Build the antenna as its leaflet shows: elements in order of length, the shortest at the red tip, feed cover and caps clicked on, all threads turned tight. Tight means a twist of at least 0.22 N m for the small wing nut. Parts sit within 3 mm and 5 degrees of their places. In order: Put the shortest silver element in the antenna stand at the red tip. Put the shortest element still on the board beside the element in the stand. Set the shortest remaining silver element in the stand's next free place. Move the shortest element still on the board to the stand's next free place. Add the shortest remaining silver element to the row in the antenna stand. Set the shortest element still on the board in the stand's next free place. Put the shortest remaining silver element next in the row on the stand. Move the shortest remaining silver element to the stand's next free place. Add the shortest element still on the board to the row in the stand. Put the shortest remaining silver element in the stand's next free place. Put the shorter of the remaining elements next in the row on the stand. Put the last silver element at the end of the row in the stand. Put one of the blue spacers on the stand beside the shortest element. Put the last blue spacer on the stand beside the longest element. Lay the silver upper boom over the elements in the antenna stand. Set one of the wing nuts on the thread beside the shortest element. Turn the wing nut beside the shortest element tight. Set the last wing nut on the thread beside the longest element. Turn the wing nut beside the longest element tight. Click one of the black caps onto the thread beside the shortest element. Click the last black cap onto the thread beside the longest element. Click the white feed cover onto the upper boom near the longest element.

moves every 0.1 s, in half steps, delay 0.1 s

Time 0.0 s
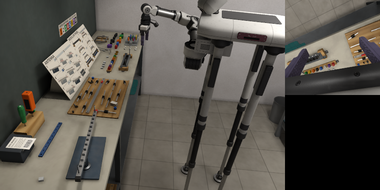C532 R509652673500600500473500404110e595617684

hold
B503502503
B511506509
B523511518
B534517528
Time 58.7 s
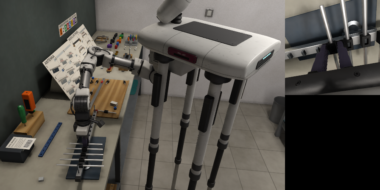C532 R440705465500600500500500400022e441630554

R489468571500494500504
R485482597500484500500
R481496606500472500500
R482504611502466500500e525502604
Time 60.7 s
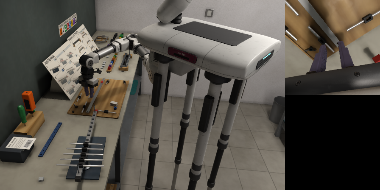C532 R425705571501600500588499453026e490637632

R482524609500464500500e548518523
R482526609502464500500e543522520
R483528607502466500500e532520513
R485532599502474500500
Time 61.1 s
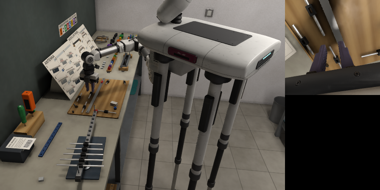C532 R422709593500600500597500477026e500642637

R486536585500484500500
R490538555500492500500
R495538523
R499522506
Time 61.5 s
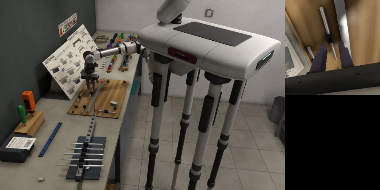C532 R420717611501600499600499490026e504647638

R500508500
hold
hold
R496514499502500502500
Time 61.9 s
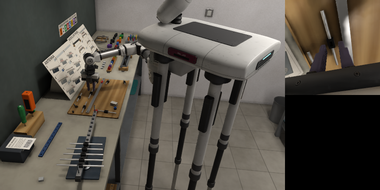C532 R420720612501600500600499491026e504649639

R494528499502498502500e494510499
R497534497e494514499
R496530499e496510499
R500520500
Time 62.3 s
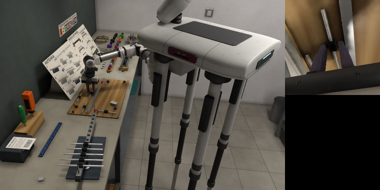C532 R419725611500600501600500492026e504650638

R500508500
hold
R500500500500500500474
hold
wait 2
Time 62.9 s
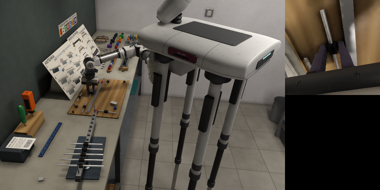C532 R419727611500600501600500491026e503651638

hold
hold
hold
hold
R500482498
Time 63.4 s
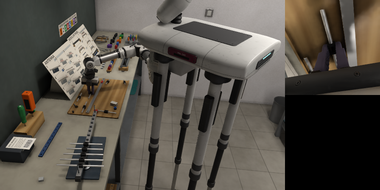C532 R419727611500600501600500491015e503651638

R501460494
R504436480500502500500
R508424461500508500500e500460498
R511430433498518500500e489458494
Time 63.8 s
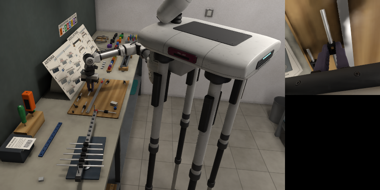C532 R419718608499600501600501490015e504648638

R516446409498526500500e478464489
R518458398498532500500e474472488
R519462396500534500500e463472482
R519464394498536500500e460472479
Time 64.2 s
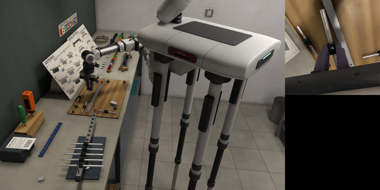C532 R422706590499600500596501471015e500640637

R519466394498536500500e456470476
R519464394498536500500
R519464396498536500500
R517466395498536500500
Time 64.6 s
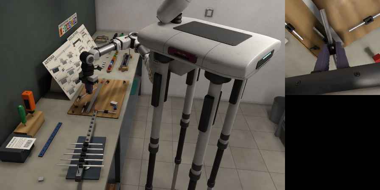C532 R426699568499600500585501448015e491634632

R517466393498536498500e440464454
R519468392500536498500e440458448
R519470392500536500500e441464444
R519474392498536500500e442468438
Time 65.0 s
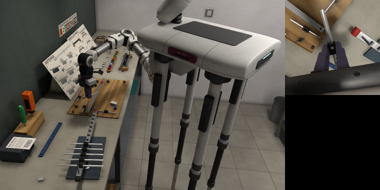C532 R429692545500600501569501428015e479627623

R518478391498538500500e436488437
R518484391498538500500e431506432
R520490390500536500500
R520498390500536500500
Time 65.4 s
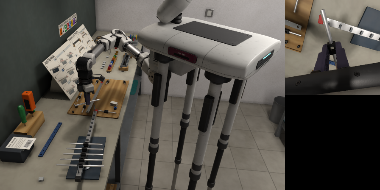C532 R432688523500600500547501412015e465624609

R518504389498536500500e437516413
R518512389498536500500e441526413
R518520391498536500500
R519524392500536502500
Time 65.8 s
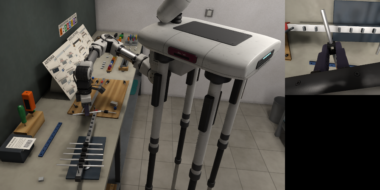C532 R436689499500600501523501403015e452626591

R519528394500534502500
R517532401498526500500
R514536415498516500500e479516416
R510538445e488514444
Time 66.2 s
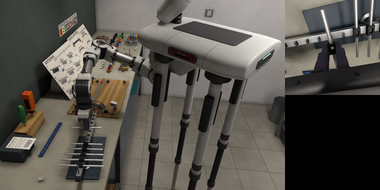C532 R439696478500600501502501400015e444627570

R504536474e493512474
R499522494
R500508500
hold
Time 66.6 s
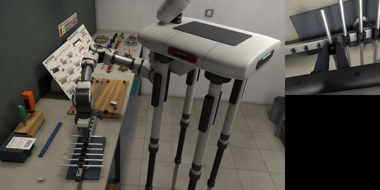C532 R440702473499600500501500400015e442630562

hold
R500502502500502498500
R502508502
R502514500
R500518500
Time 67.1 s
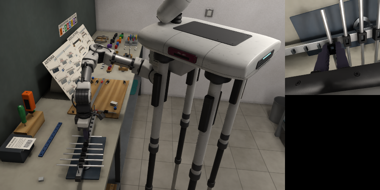C532 R440702473500600500500500400015e441630562

R500520500
R500520500
R500514500
hold
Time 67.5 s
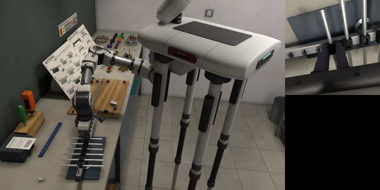C532 R440706473500600500500500400015e441633562

R500502500
hold
R500502500498500500510
R500502500498500500507
R500502500500500500500
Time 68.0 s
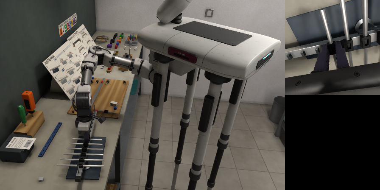C532 R440707473500600500500500400015e441633562

hold
hold
hold
R500496500
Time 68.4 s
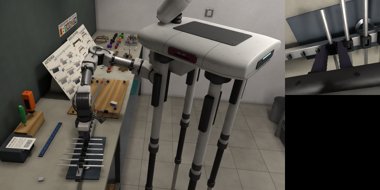C532 R440707473500600500500500400022e441633562

R500480502
R500464510
R504456540500502500500e513468542
R509456574500502500504
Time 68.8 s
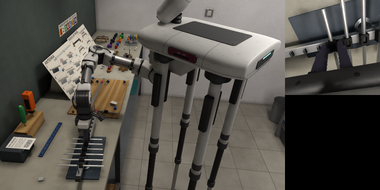C532 R440703474500600500500500400022e441632563

R513466601500504500500
R513476611500506500500
R514484616500508500500e548484611
R514486616500508500500e558482611
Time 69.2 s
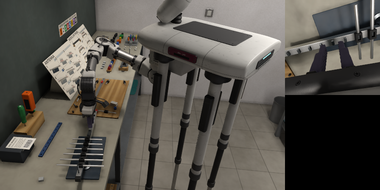C532 R442696492500600499497499400026e447626582

R514490616502508498500e564488608
R513494618502510498500e571498606
R513504618502508498500e578506603
R514514616500508500500e585512596
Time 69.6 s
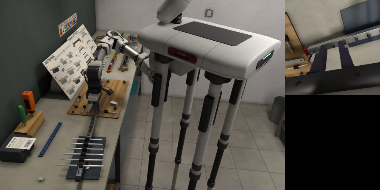C532 R446694516500600500491500400026e461624605

R513528611500508500500e589522591
R512540607500508500500e589526579
R510552603502508498500
R510562596502508500500
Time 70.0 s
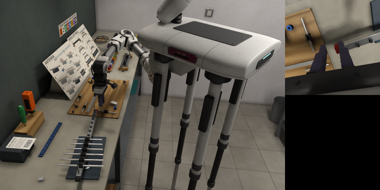C532 R449699540500600499485499401026e480628624

R509572582500508500500
R509576563500506500500e552534532
R505566536
R501548515
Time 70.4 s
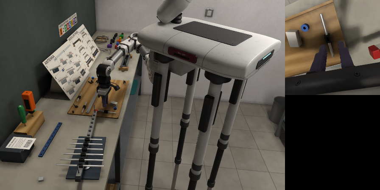C532 R451713557500600499480499402026e495636634

R499526504
hold
hold
hold
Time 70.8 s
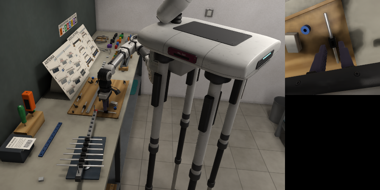C532 R452720559500600500480500402026e496639635

hold
R500514500
R500528498
R500534498
R500530500
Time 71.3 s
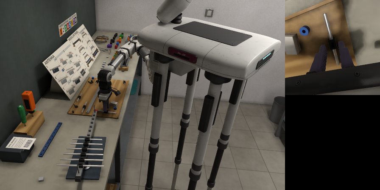C532 R452722559500600500480500402026e495641635

R500520500
hold
hold
R500500500500500500474
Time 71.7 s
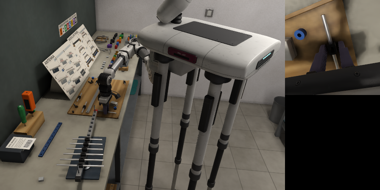C532 R452727559500600500480500402026e494644635

hold
hold
hold
hold
hold
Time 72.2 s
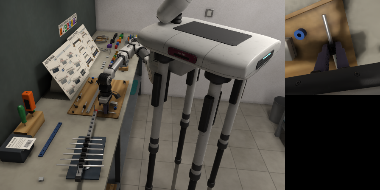C532 R452727559500600500480500402015e494644635

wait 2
R500480500
R500458500e505470497
R499428496500498500500e507454495
R499408487500496500500e504448491
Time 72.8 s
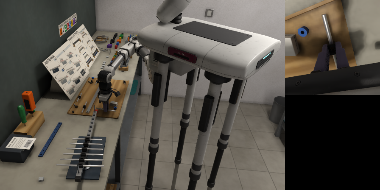C532 R452721558500600500480500402015e495641635

R496398471500494500500e489452483
R494402452500494500500e469450473
R491416428500492500500
R489436410500492500500
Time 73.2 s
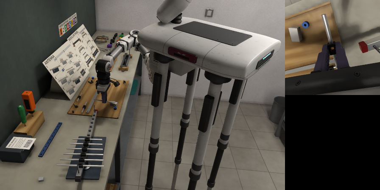C532 R450701551500600500484500401015e493630632

R486460395500490498500
R485476388500490500500
R486490384498492500500e405484410
R486498384498492500500e413486401
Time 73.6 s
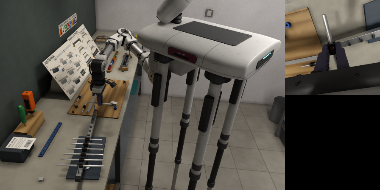C532 R447693529500600501490501400015e473625618

R486506384500492500500
R486512386500492502500
R484514386498492502500
R486516386498492500500e444512392
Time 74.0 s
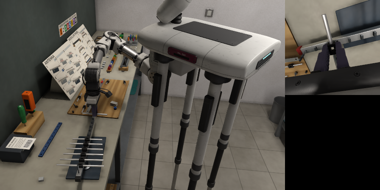C532 R444694505500600501496501400015e456623597

R487516391498492500500e454512392
R487516401e466512404
R490522432
R493528466500498502500
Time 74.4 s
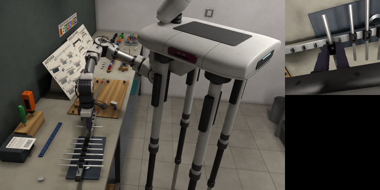C532 R441698484500600500500500400015e445626575

R498520489
hold
R500500500
hold
hold
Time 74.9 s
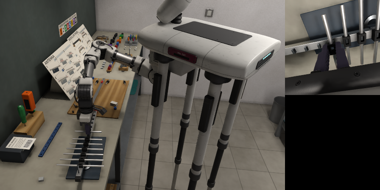C532 R440701481500600500501500400015e443628570

R500508500500502498500
R500516500
R500520500
R500518500
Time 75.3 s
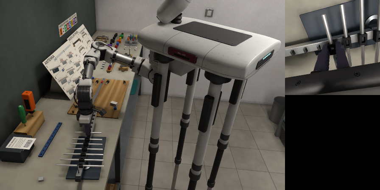C532 R440703481501600500500500400015e443629570

R500516500
R500516502
R500512502
hold
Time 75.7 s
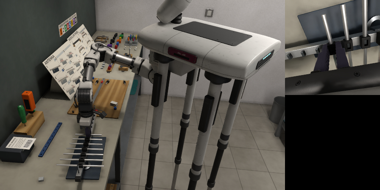C532 R440706481500600500500500400015e443631570

hold
R500504500500500500510
R500504500500500500507
hold
hold
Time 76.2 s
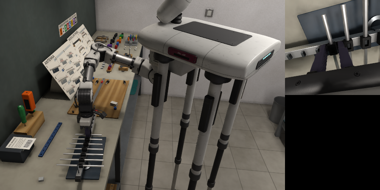C532 R440707481500600500500500400025e443631570

R500490502
R497474503e505482505
R494460519500498500500e511474523
R485454548500492500500e518478549
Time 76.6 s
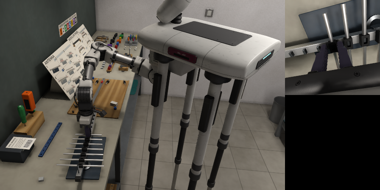C532 R440703482500600500501500400022e443630570

R479462569500484500504e524486571
R475476576500472500500e525494573
R476486575500464500500e525502571
R476490573500462500500e526508567
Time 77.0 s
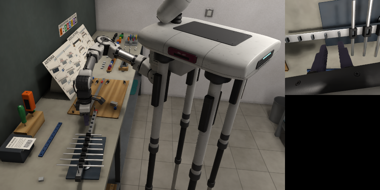C532 R436697496500600500515500401026e448627583

R478490575500462500500e529508564
R478490575500460500500
R476490575500460500500
R478492573502462500500
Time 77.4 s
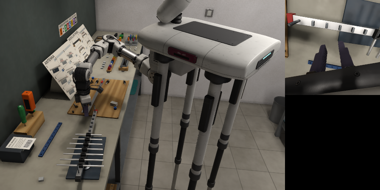C532 R431694511500600499542499409026e454629597

R478494573502462500500e535510555
R476498575502462500500e536508551
R476502575500462500500e538514551
R476504575500460500500e537516547
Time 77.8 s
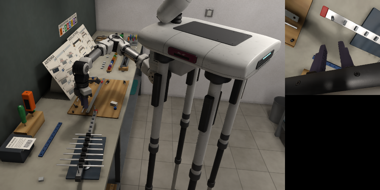C532 R427693527500600500565500424026e461631608

R478510573500460500500
R478514573502462500500
R478520571502462500500
R476526571500462502500
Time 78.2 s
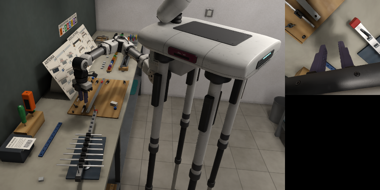C532 R422696542501600500584499445026e469636618

R479532567500460502500e534522532
R480538565502460500500
R480540563502462500500
R481544561500462500500
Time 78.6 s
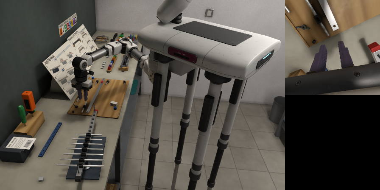C532 R418703556500600500596500471026e476641624

R484550556500466500500
R485562548500472500500e517530514
R488562534500482500500
R494552519
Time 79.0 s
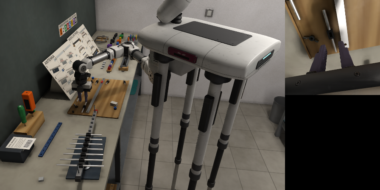C532 R415714567501600500600499493026e481648628

R499534506
hold
hold
R500500500
